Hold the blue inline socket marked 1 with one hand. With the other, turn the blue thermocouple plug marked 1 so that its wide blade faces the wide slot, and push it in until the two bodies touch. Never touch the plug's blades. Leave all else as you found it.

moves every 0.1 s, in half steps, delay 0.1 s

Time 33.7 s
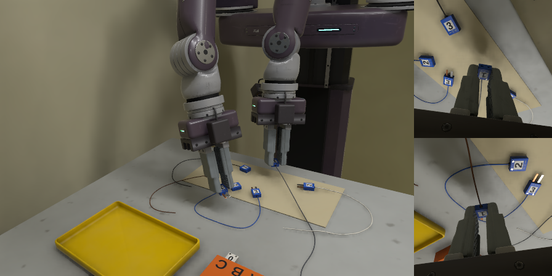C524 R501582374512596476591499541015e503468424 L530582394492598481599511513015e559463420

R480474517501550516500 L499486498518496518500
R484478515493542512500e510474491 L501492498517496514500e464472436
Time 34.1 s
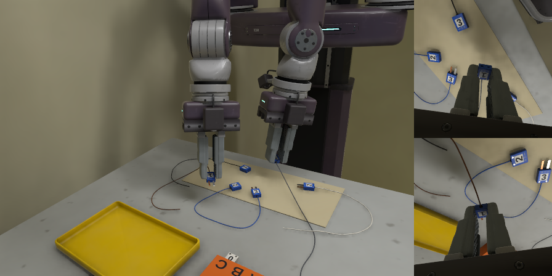C524 R497577377494596474599509508015e507461425 L530580393481598494597519518015e555457409

R493484517488522487500 L499494502511498509500
R497484518488520483500 L498494501511498509500
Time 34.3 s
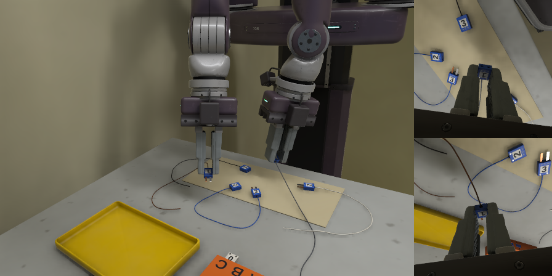C524 R496574378494595470600506496015e507458428 L529579393477597499595523520015e554455403

R497484518487522477500 L498494499512498511500
R503478522481528466500e498540609 L496490499517496514500
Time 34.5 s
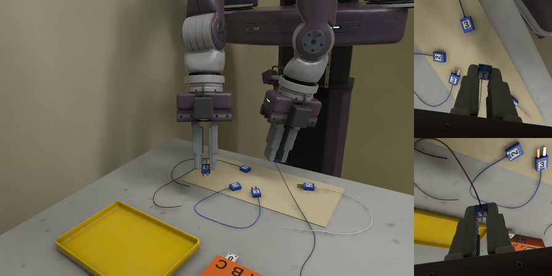C524 R495573380498594466599498488015e506462438 L529579393474596503594525522015e554455400

R504476528481536458500e486512571 L493488498522494516500
R509478529484538453500e478490536 L491490497525494520500
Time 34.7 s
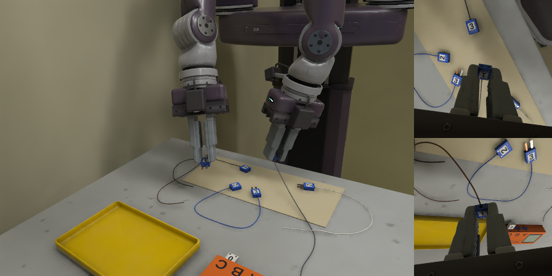C524 R496571383507591458595482476015e506464447 L528577393468594510592529526015e555455395

R513480528487536450500e472484517 L488490495525496520500
R514484527491536448500e471492515 L486490494525496520500
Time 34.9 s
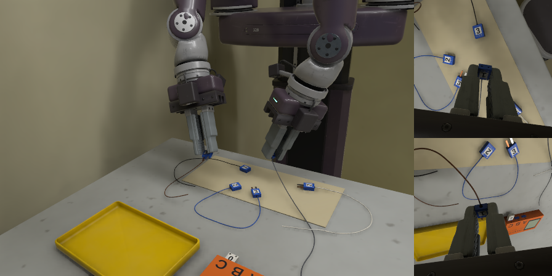C524 R496569385514588454589469468015e504462448 L527577392463591515590532529015e556456393

R516484526493534448500e472498513 L484490494523494520500
R521486529494532445500e471504509 L484490494523494520500
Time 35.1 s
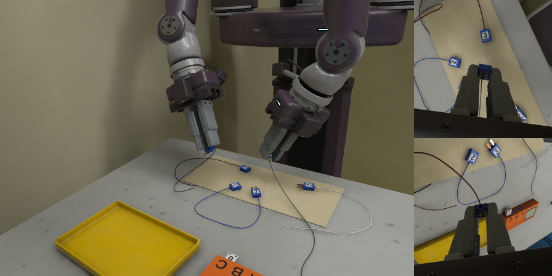C524 R498567387523582448577452458015e502461450 L525576391456587523587535534015e558457388

R523488528493532444500e470508503 L482490495523496520500
R525490526495532443500 L479490494523496520500
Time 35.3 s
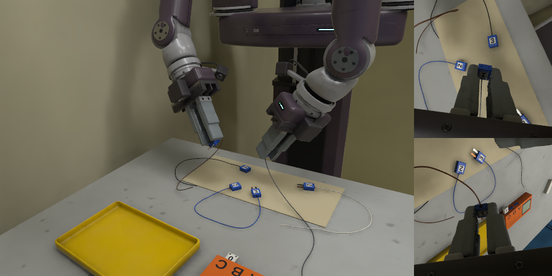C524 R500565390532575443561437452015e499461452 L524575391450582529584538538015e560460385

R526492523497530442500 L479492492522494518500
R530494522499528442500 L483494493519494515500
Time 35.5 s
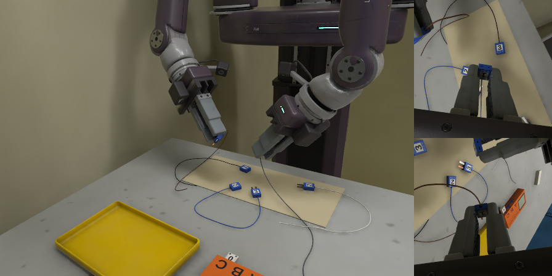C524 R502564392540567437540426447015e496462452 L521574390444575535581540543015e561463382

R531494520499526442500e463526482 L486494496514496512500e506516492
R531494520499526442500e474516485 Le502512491
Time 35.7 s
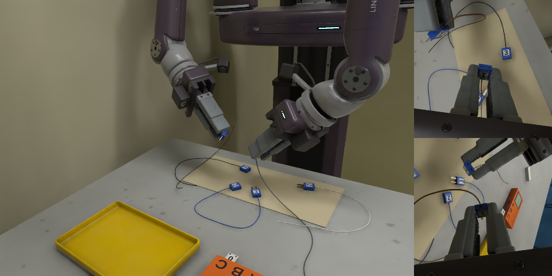C524 R506563394547555431513418444015e492466451 L519574389439569539577541548015e563467379

R531496518500526439500e510504505
R532496517493522435500e520496504
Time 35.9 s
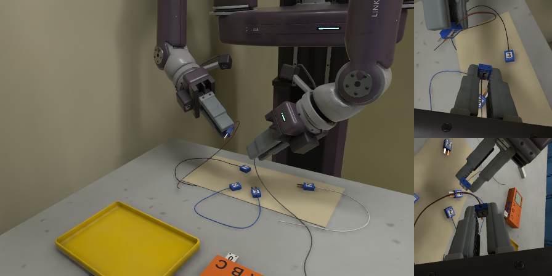C524 R508563395547552429494422438015e493467453 L519574389438568539577542548015e563467379

R534498517482520428500
R532500515471520419500
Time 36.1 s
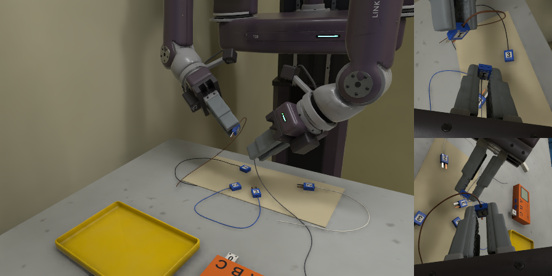C524 R511563396547552429481427434015e495467453 L519574389438568539577542548015e563468379

R529502514461518412500
R527506513448516405500
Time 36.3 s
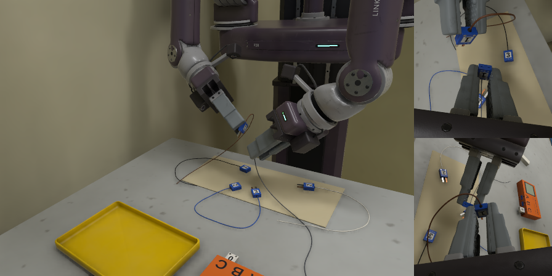C524 R515562396546551427458440432015e500467456 L519574389438568539577542548015e564468381

R526510515439512402500e514502498 Le484494476
R522514516427506403500e504498486 Le480492468
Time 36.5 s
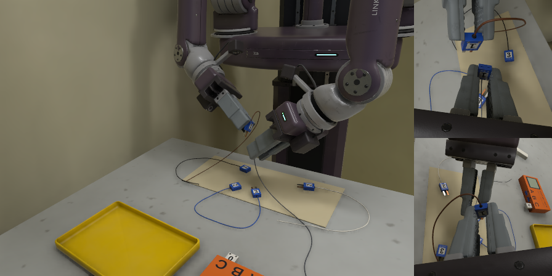C524 R517562395545549425446448433015e502468458 L519573389438568539577542548015e565468383

R520516517424506400500e501496481 Le479492465
R511520522414502415500e497496484 Le479494467
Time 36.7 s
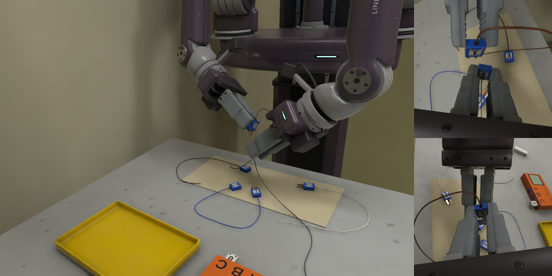C524 R519561394545549425437458434015e503468457 L519573389438568539577542548015e565468383

Re492496488 Le479492467
Re494496487 Le479492467
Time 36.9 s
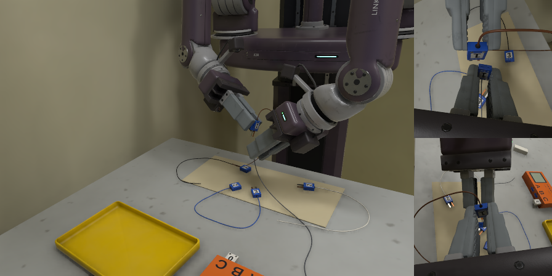C524 R519561394545549425436459435015e503468457 L519573389438568539577542548015e565468382

Re494496487 Le479492467
Re494496487 Le479492467
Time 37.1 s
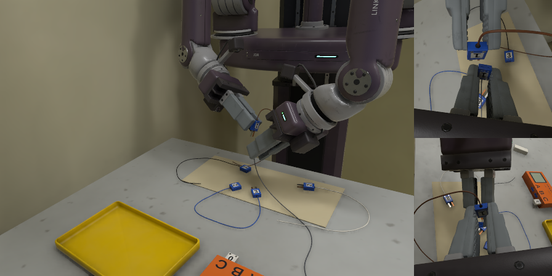C524 R519561394545549425437459435015e503468457 L519573389438568539577542548015e565468382

Re494496487 Le479492467
Re494496487 Le479492467
R501498502500500500500
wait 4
R506498500503496503500 L501494502512496513500
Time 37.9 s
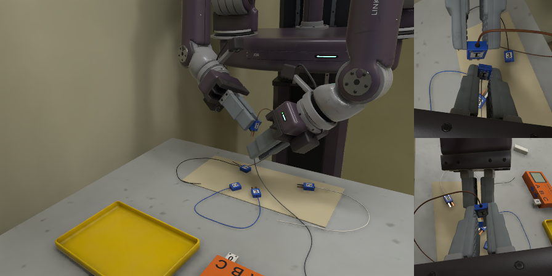C524 R519561394545549425437459435015e503468457 L519574389438568539577542548015e565468382

R510496499507494508500 L502490501524494524500
R512494498507492510500e505476490 L504490499528492531500
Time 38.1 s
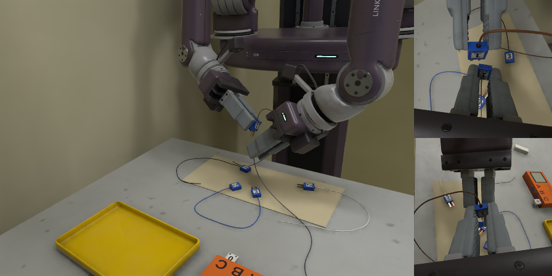C524 R519561394546550427438459433015e504466457 L519573389434562542574543552015e567472379

R512492498507492510500e502476487 L502490499530492531500
R513494500509492508500e505478488 L502490499530492531500
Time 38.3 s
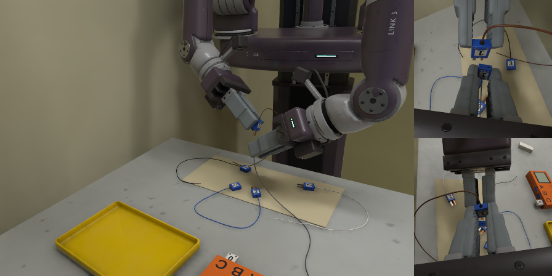C524 R520561394546553429441458431015e504465456 L519572389429553545569545557015e568475377

R511496501509492508500e506480492 L502490499528492531500
R511494501507492508500e505480490 L502490499529490533500
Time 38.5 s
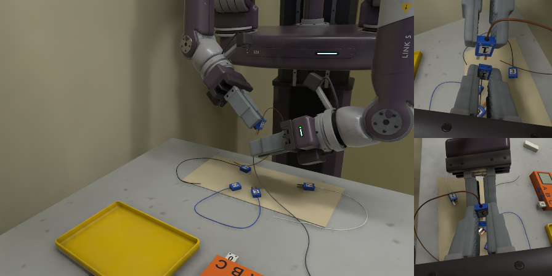C524 R522560394546557432444459428015e505462455 L519571389423540549563545563015e570481374

R510494499507492508500e505480490 L502490501528492531500
R510496499507494508500e505484490 L502492501525492526500
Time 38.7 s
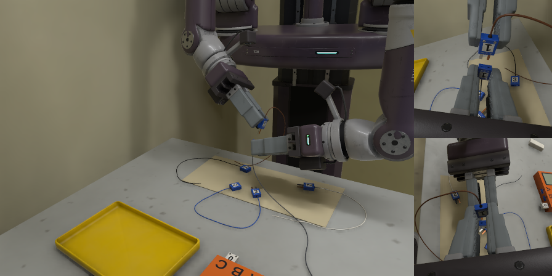C524 R523560394546561436448459425015e506459454 L519570389416522550554544571015e573492370

R508496500506494506500e503486491 L500494500518494519500
Re500492494 L501496502512496511500
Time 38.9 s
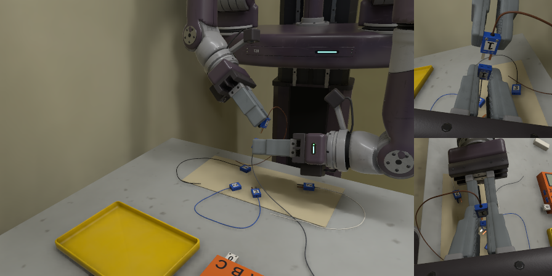C524 R524560393546564438451460422015e506458453 L519570389414511549549543576015e574497370

hold
L501498502501500502500
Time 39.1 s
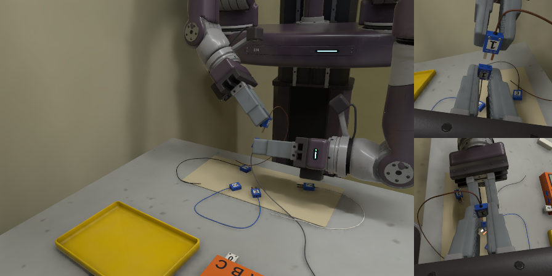C524 R524559393546565440453460421015e506457453 L519570389413506549547542578015e574498370

hold
hold
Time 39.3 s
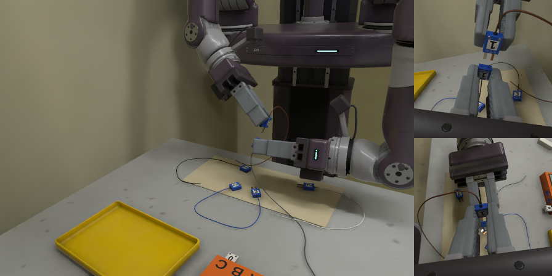C524 R524559393546565439453460421015e506457452 L519569389413506549546542578015e574499370

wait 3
L499498504
hold
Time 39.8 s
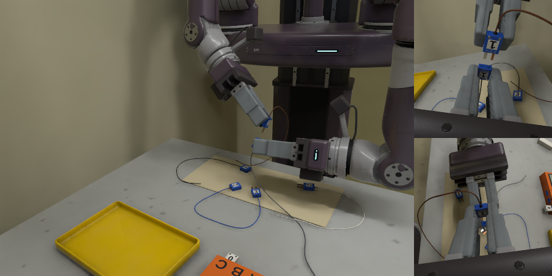C524 R524559393546565439453460421015e506458452 L519569389413506549547542578015e574499370

hold
hold
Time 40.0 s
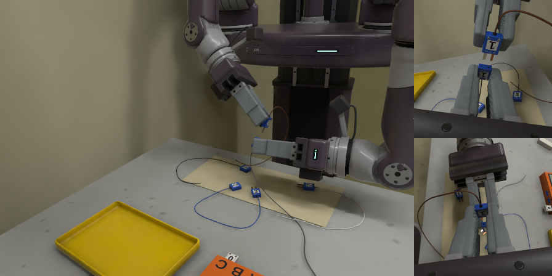C524 R524559393546565439453460421015e506458452 L519569389413506549547542578015e574499370

R499504502
R494508502501502502500
R494508502e494502487
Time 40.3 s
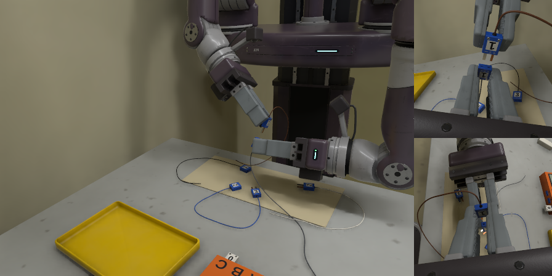C524 R524560393546565439453460421015e506458452 L519569389413506549547542578015e574499370

R496504501e493500483
R498502501
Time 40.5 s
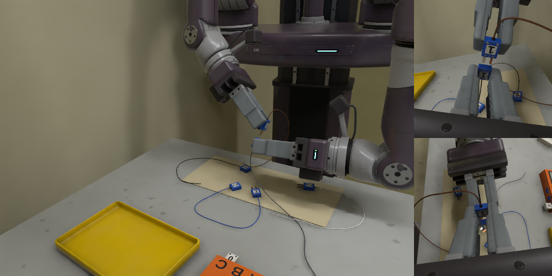C524 R523561393545565439452460422015e505458450 L519569389413505549547542578015e574499370

hold
hold
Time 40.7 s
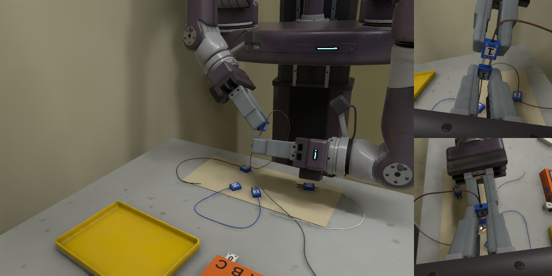C524 R523561393545565439452460422015e505458450 L519570389413505549547542578015e574499370

hold
hold
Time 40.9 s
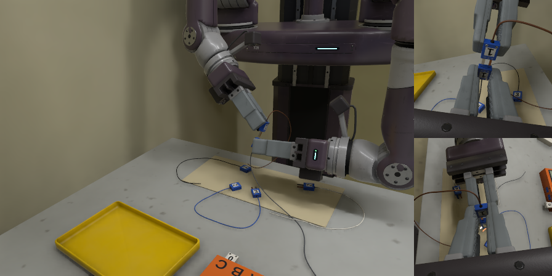C524 R523561393545566439452460422015e505458450 L519570389413506549547542578015e574499370

hold
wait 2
R500500500498498501500
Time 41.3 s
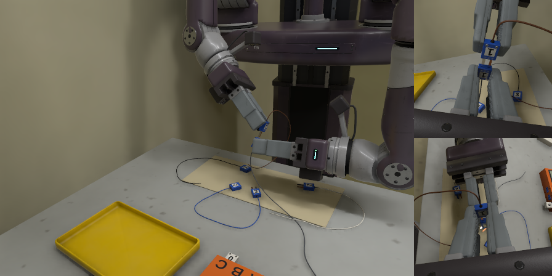C524 R523561393545566439452460422015e505458450 L519569389413506549547542578015e574499370

R498504501
R496504501
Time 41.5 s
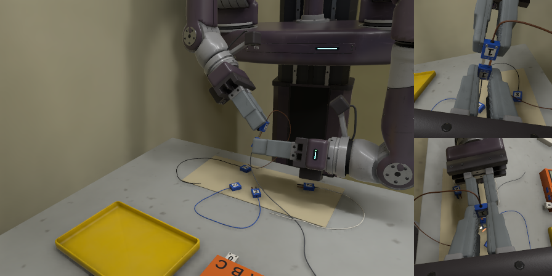C524 R523561393545565439453460422015e505458450 L519569389413506549547542578015e574499370

R496504501
R498506501
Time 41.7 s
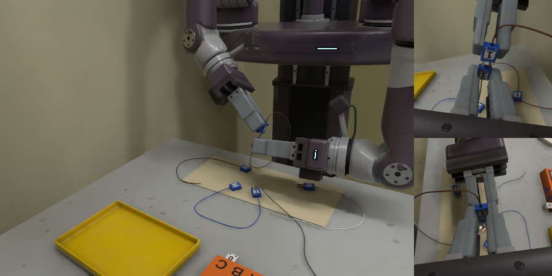C524 R522562393545565439453459422015e504459450 L519569389413506549547542578015e574499370

hold
hold
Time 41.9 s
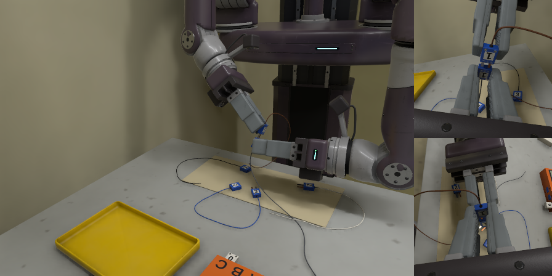C524 R522563393546565439453459422015e504460449 L519570389413506549547542578015e574499370

hold
R498504501
R496508499
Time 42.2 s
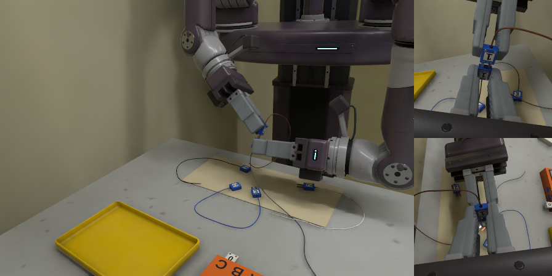C524 R522563393545565439453459422015e504460449 L519570389413506549547542578015e574499370

R494510500
R494512500
